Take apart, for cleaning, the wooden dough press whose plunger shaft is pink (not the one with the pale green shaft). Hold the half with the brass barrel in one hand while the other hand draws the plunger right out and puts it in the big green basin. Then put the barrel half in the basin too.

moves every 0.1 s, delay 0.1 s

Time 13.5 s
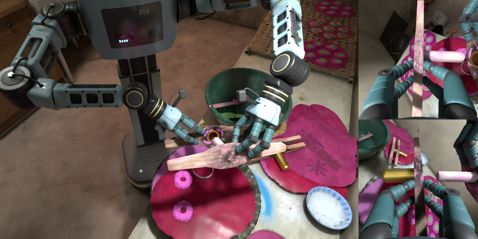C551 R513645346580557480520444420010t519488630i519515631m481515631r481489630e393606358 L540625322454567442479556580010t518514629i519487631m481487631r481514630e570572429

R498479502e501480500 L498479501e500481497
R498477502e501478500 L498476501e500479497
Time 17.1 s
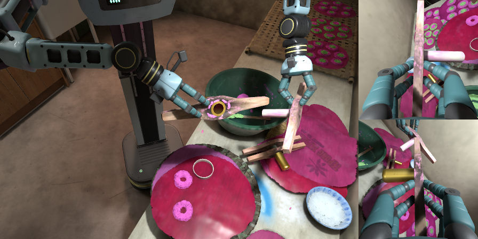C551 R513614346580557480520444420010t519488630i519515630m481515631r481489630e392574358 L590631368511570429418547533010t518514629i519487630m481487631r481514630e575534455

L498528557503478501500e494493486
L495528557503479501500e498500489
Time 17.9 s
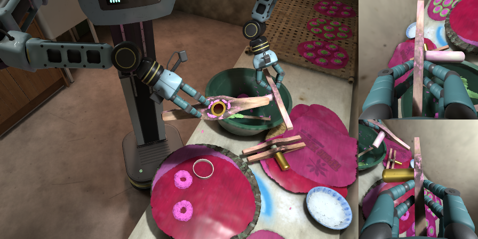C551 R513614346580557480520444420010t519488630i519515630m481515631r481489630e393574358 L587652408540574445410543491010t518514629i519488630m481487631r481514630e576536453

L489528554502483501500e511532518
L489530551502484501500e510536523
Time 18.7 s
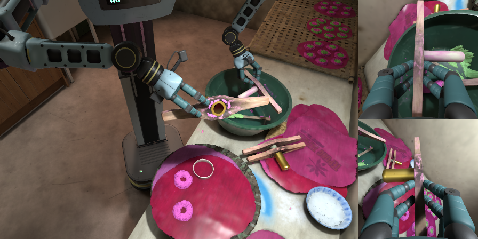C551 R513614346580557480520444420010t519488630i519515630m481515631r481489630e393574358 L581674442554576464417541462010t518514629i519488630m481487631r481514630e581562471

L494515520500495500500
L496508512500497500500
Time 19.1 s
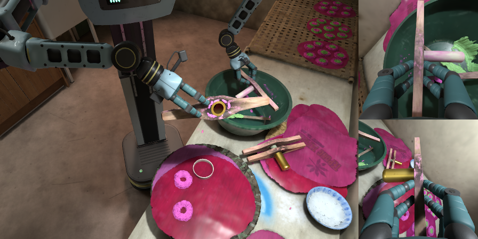C551 R513614346580557480520444420010t518488630i519514630m481515630r481489630e393574358 L579680449555577468419541458010t519514629i519487630m481487631r481514630e579569479

hold
L499508500
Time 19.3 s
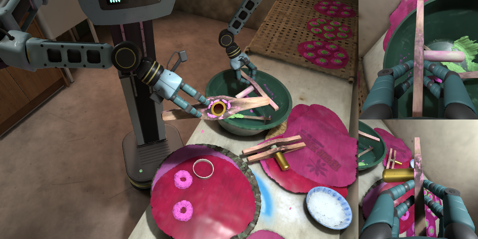C551 R513614346580557480520444420010t519488630i519514630m481515630r481489630e393574358 L580680449555577468419541458010t519514629i519487630m481487630r481514630e579569479

L499518500
L499530500499499499500
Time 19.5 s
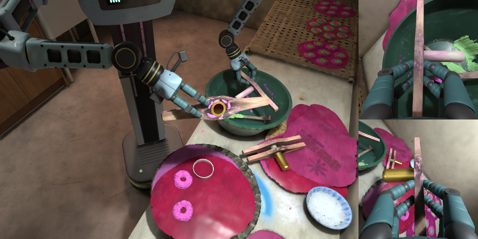C551 R513614346580557480520444420010t519488630i519514630m481515630r481489630e393574358 L580682449555577468419541458010t519514629i519487630m481487630r481514630e578569480

L498537500
L498540500499498499500
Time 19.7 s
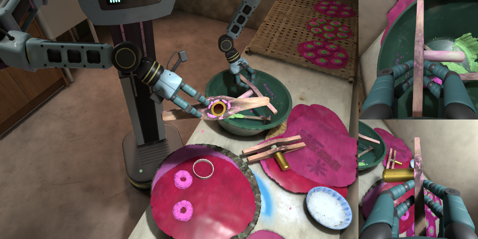C551 R513614346580557480520444420010t518488630i519514630m481515630r481488630e393574358 L580688449556576468419541457010t519514629i519487630m481487630r481514630e576575484

L497538500
L497532500
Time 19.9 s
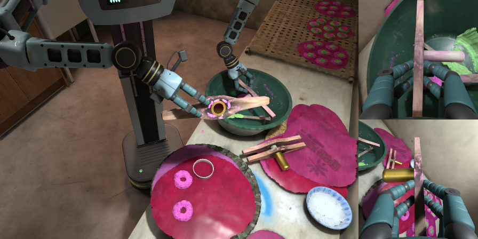C551 R513614346580557480520444420010t518488630i519514630m481515630r481488630e393574358 L580695448557576468420541456010t519514629i519487630m481487630r481514630e571583490

L497525500500500499500
L498517500
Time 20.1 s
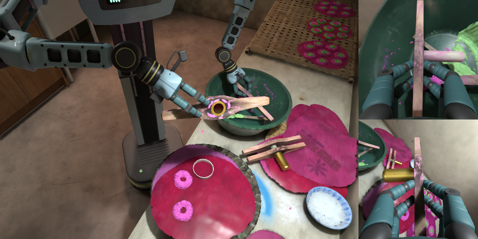C551 R513614346580557480520444420010t518488630i519514630m481515630r481488630e393574358 L580701448557576468420541456010t519514629i519487630m481487630r481514630e567589492

L498511501
L499505501
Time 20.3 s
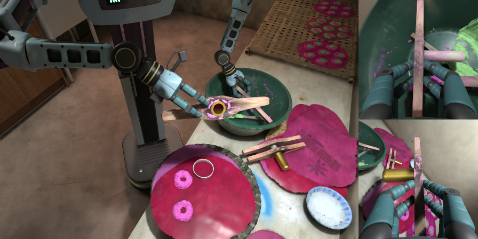C551 R513614346580557480520444420010t518488630i519514630m481515630r481488630e393574358 L580704448558575468421542456010t519514629i519487630m481487630r481514630e565593493

L498502502
hold
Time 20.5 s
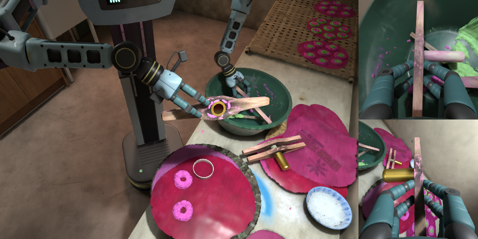C551 R513614346580557480520444420010t518488630i519514630m481515630r481488630e393574358 L579705448558575468421542456010t519514629i519487630m481487630r481514630e564594493

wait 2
Lt500481491i500532479m500533479r500469481
Lt499500500i500501500m500501500r500501500
L498499502t500502500i500498500m500498500r500502500
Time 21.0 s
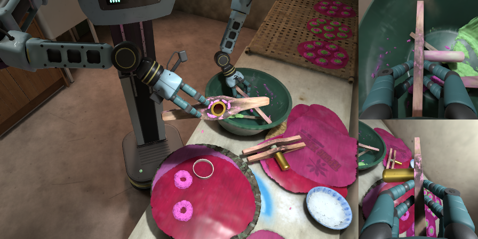C551 R513614346580557480520444420010t518488630i519514630m481515630r481488630e393574358 L579705448558575468421542456011t519514629i519487631m481487631r481514630e564594493

L498498503t500504500i500496500m500496500r500504500
L494493504t500510500i500488499m500488499r500510500
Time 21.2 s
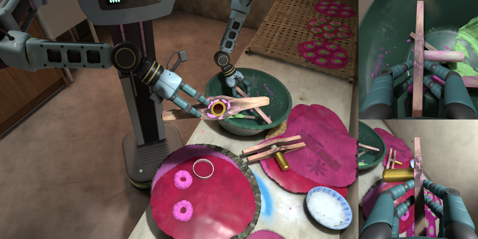C551 R513614346580557480520444420010t518488630i519514630m481515630r481488630e393574358 L579705448557575468421542456016t519517630i519485631m481484631r481516630e564594493

L490485505t500522500i500479499m500479499r500520500
L484474505500501500500t500516501i500483500m500483500r500516500
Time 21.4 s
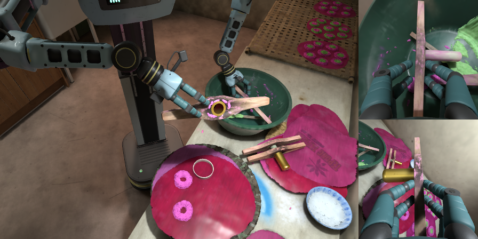C551 R513614346580557480520444420010t518488630i519514630m481515630r481488630e393574358 L578704449558575468421542456028t519523630i519479631m481478631r481522631e564594494

L482463501499504500500t500508501m500490500r500510500
L486454488499508499500
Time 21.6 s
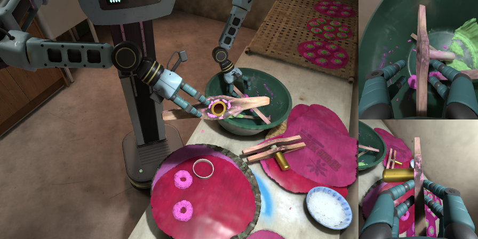C551 R513614346580557480520444420010t518488630i519514630m481515630r481488630e393574358 L576699450557576468420542457052t519535630i519467631m481467631r481533631e566591494

L493449474499512499500
L498447464499515499500
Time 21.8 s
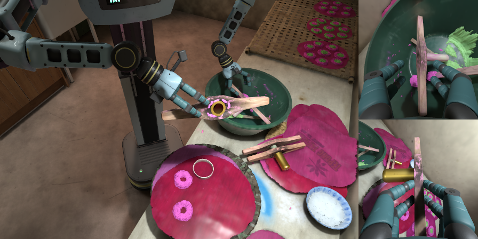C551 R513614346580557480520444420010t518488630i519514630m481515630r481488630e393574358 L573688446555575463417542462054t519535631i519465631m481465631r481534631e572581489

L499448460499517499500
L499449457498519498500
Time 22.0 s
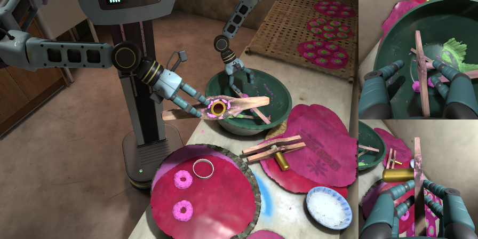C551 R513614346580557480520444420010t518488630i519514630m481515630r481488630e393574358 L573681441552575459415542468054t519535631i519465631m481465631r481534631e575576486

L500451456498521498500
L500453455498523498500
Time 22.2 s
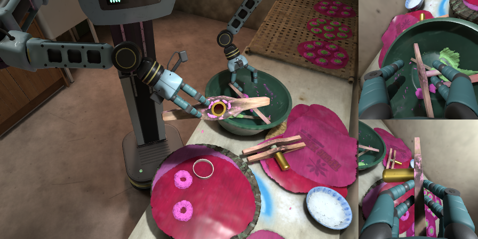C551 R513614346580557480520444420010t518488630i519514630m481515630r481488630e393574358 L573673433548574453412542478054t519535631i519465631m481465631r481535631e579567477

L500455456498523498500
L500457456498523498500
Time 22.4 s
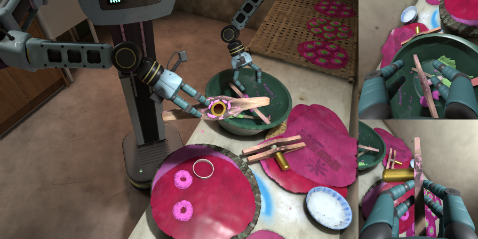C551 R513614346580557480520444420010t518488630i519514630m481515630r481488630e393574358 L574665425541573446410543490054t519535631i519465631m481465631r481535631e581557467

L500458457498523498500
Rt500535476i500451441m500450449 L498458458498523498500e482449471
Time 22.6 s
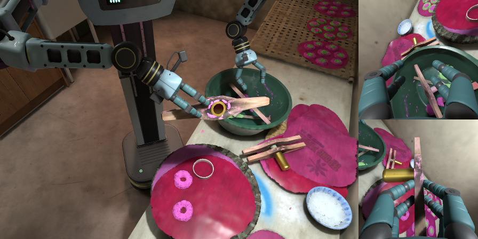C551 R513614346580557480520444420010t518488630i519514630m481515630r481488630e393574358 L574657417534572440410544503054t519535631i519465631m481465631r481535631e580548459

L497458460498523498500e479452479
L494459462498523498500e478456488
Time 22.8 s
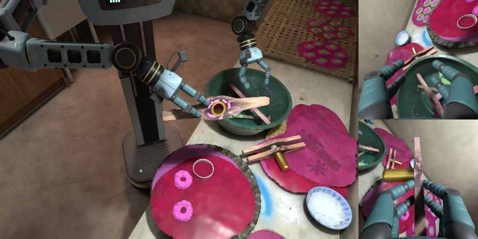C551 R513614346580557480520444420010t518488630i519514630m481515630r481488630e393574358 L573650409525572435412545515054t519535631i519465631m481465631r481535631e577539454

L493459463498523498500e480462504
L491459465498523499500e484470521
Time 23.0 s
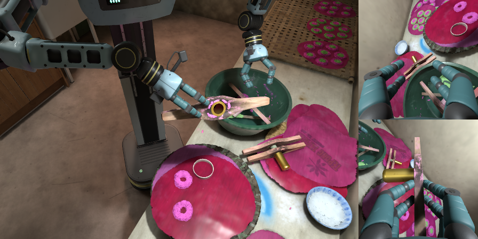C551 R513614346580557480520444420010t518488630i519514630m481515630r481488630e393574358 L572643402517571431415546527054t519535631i519465631m481465631r481535631e573530451

L489459467498523499500e490480537
L486459470498523499500e494490543
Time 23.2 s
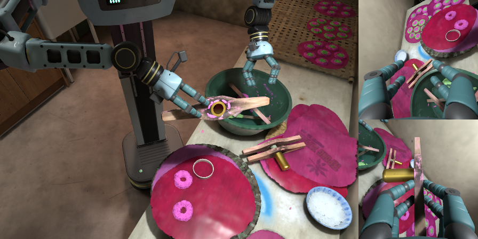C551 R513614346580557480520444420010t518488630i519514630m481515630r481488630e393574358 L571635395507570429420547538054t519535631i519465631m481465631r481535631e570524454

L484460472498523499500e497498543
L484460473498523498500e494494523
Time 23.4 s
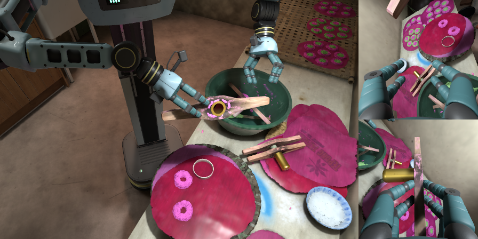C551 R513614346580557480520444420010t518488630i519514630m481515630r481488630e393574358 L568628389497569428426547549054t519535631i519465631m481465631r481535631e568521461

L483461474498522497500e485481494
L478461475498523497500e476471474
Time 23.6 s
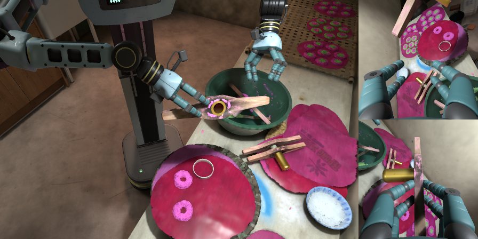C551 R513614346580557480520444420010t518488630i519514630m481515630r481488630e393574358 L565621385488568428434549558054t519535631i519465631m481465631r481535631e567521467

L473462476499523499500e473471469
L471462477499524499500e475477475
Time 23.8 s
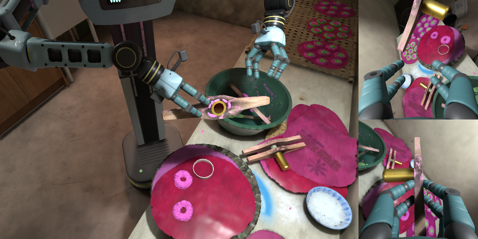C551 R513614346580557480520444420010t518488630i519514630m481515630r481488630e393574358 L562614380480568430444551565054t519535631i519465631m481465631r481535631e563515463

L472463479499524499500e483485484
L472466478499523499500e492494488
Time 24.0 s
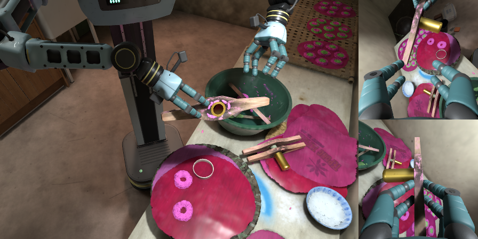C551 R513614346580557480520444420010t518488630i519514630m481515630r481488630e393574358 L557607375470568433454551573054t519535631i519465631m481465631r481535631e558510459

L471472475499522500500e500501487
L473488474499516500500e511511486
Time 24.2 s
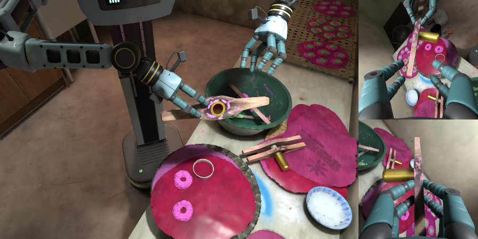C551 R513614346580557480520444420010t518488630i519514630m481515630r481488630e393574358 L550600370460568439468552579054t519535631i519465631m481465631r481535631e556508455

L477504475499509500500e519519486
L483512480e521521489
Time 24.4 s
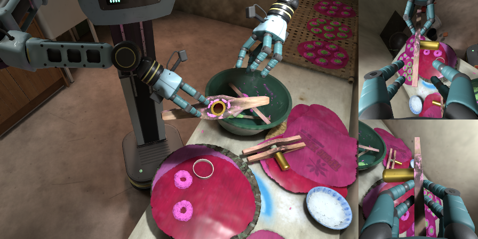C551 R513614346580557480520444420010t518488630i519514630m481515630r481488630e393574358 L547600366456568442474552581054t519535631i519465631m481465631r481535631e556509454

L488512487e518519492
L492507494
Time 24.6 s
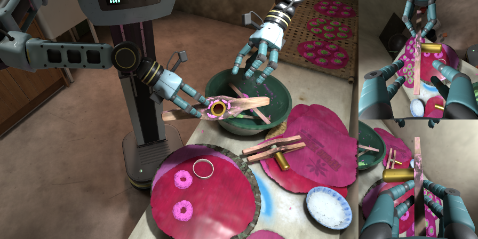C551 R513614346580557480520444420010t518488630i519514630m481515630r481488630e393574358 L544602362455568443475552582054t519535631i519465631m481465631r481535631e560513452

L495503499499500500500
hold
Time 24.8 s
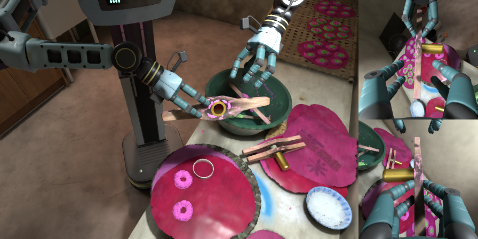C551 R513614346580557480520444420010t518488630i519514630m481515630r481488630e393574358 L543604361455568442475552581054t519535631i519465631m481465631r481535631e562515451

hold
hold
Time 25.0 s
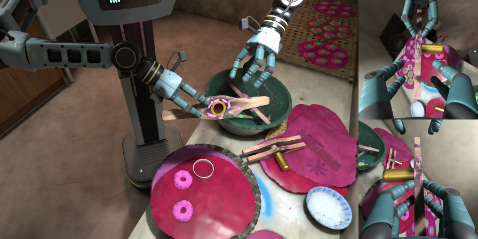C551 R513614346580557480520444420010t518488630i519514630m481515630r481488630e393574358 L543604362455568442475553581054t519535631i519465631m481465631r481535631e563516451

L496503497499500499500t500495500i500505500m500505500r500495500e506507497
L493507494498501499500e510513495
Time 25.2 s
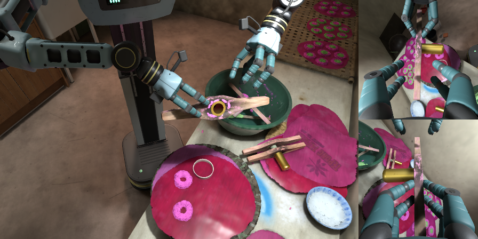C551 R513614346580557480520444420010t518488630i519514630m481515630r481488630e393574358 L543604361455568442475553581054t519535631i519465631m481465631r481535631e563516451

L490511491498501499500t500495500i500505500m500505500r500495500e511516491
L489513489498501499500t500495500i500505500m500505500r500495500
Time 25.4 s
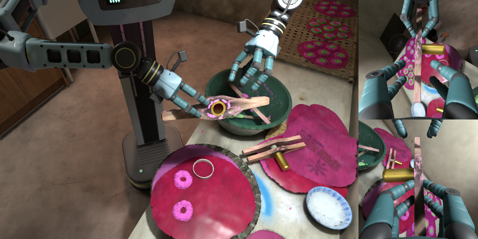C551 R513614346580557480520444420010t518488630i519514630m481515630r481488630e393574358 L542606360455567441476554581046t519531631i519468631m481468631r481531631e564517451

L489514488t500495500i500505500m500505500r500495500
L489514488499500499500t500495500i500505500m500505500
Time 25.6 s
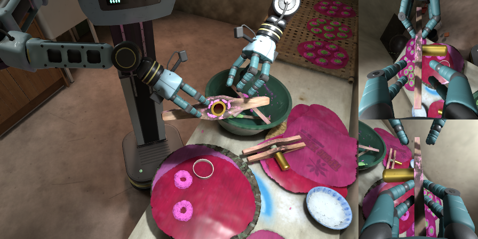C551 R513614346580557480520444420010t518488630i519514630m481515630r481488630e393574358 L540608358455567441477555580041t519528631i519471631m481471631r481529631e566520449

L489513490499500499500t500495500i500505500m500505500r500495500
L489511491t500495500i500505500m500505500r500496500
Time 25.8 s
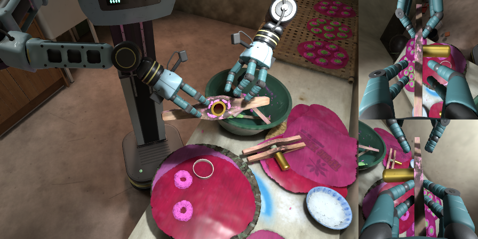C551 R513614346580557480520444420010t518488630i519514630m481515630r481488630e393574358 L538611355455567441477555580033t519524631i519474631m481474631r481526631e568524445

L492508493t500495500i500505500m500505500r500496500
L494506495t500495500i500505500m500504500r500496500
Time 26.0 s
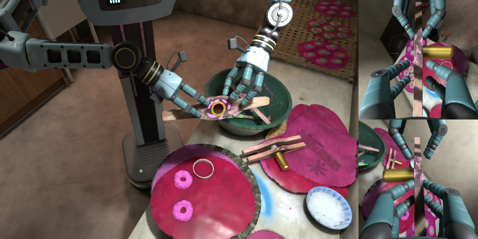C551 R513614346580557480520444420010t518488630i519514630m481515630r481488630e393574358 L537613353455567441477555580029t519522631i519477631m481477631r481524631e568524444

L496503498t500495500i500505500m500504500r500496500
L497501500t500495500i500505500m500504500r500496500
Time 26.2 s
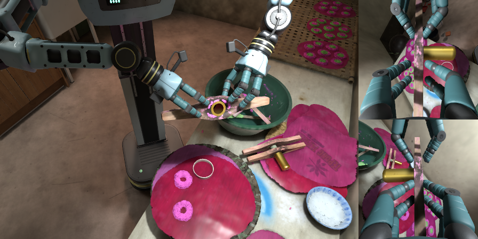C551 R513614346580557480520444420010t518488630i519514630m481515630r481488630e393574358 L536614352455567441477556580023t519519631i519479631m481479631r481521631e568526442

Lt500495500i500505500m500504500r500496500
Lt500499500i500504500m500504500r500496500
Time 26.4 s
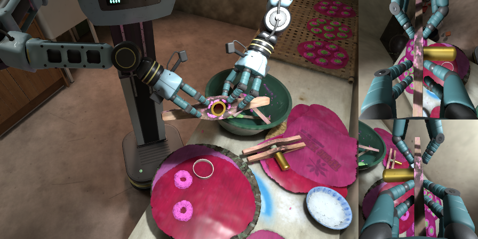C551 R513614346580557480520444420010t518488630i519514630m481515630r481488631e393574358 L536614352455567441477556580017t519516631i519482631m481481631r481519631e568526442

Lt500501500i500505500m500504500r500496500
Li500499500m500504500r500496500
Li500499500m500499500r500499500
